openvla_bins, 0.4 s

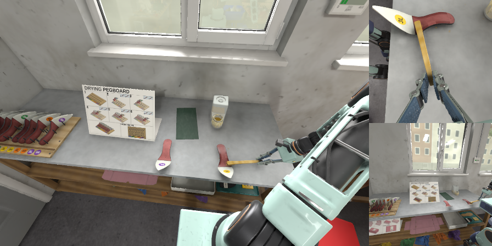R 400 196 787, -45 47 76, -4 -86 51, 12. Base. Head 6 49. Camera 761, 0 -66 -75

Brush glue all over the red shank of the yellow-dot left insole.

129 126 126 128 130 127 17 128 128 128 128 128
